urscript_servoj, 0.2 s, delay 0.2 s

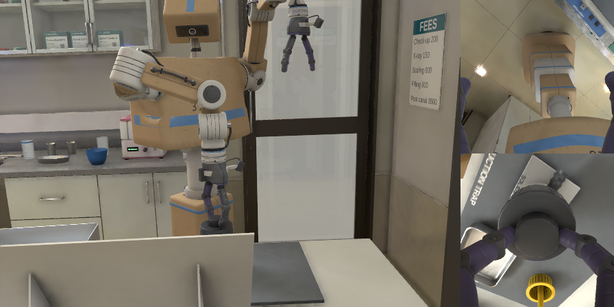R joints 103 35 -120 87 -68 11 157, 433 -318 128, 0 0 -100, 97 -26 0, 39, tips 0 -28 147, 0 27 147. L joints 157 -14 -146 63 -55 87 -109, 392 95 494, 2 0 -100, 0 -100 0, 126, tips 0 75 146, 0 -74 147. Torso joints 608. Base. Camera 1151 -974 496, -70 69 -20, 71 70 -3
servoj([1.7957, 0.6067, -2.0953, 1.5218, -1.1825, 0.1967, 2.7352]) # right
rq_move(176) # right
set_thumb([0.000, -0.028, 0.147]) # right
set_index([0.000, 0.027, 0.147]) # right
servoj([2.7332, -0.2523, -2.5524, 1.1015, -0.9583, 1.5172, -1.8952]) # left
rq_move(0) # left
set_thumb([0.000, 0.075, 0.146]) # left
set_index([0.000, -0.074, 0.147]) # left
set_torso([0.608])
set_base([0.000, 0.000, 0.0000])

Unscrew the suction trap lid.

servoj([1.7878, 0.6048, -2.1024, 1.5161, -1.1699, 0.1940, 2.6900]) # right
rq_move(210) # right
set_thumb([0.000, -0.002, 0.137]) # right
set_index([0.000, -0.008, 0.132]) # right
servoj([2.7325, -0.2538, -2.5533, 1.0997, -0.9576, 1.5182, -1.8947]) # left
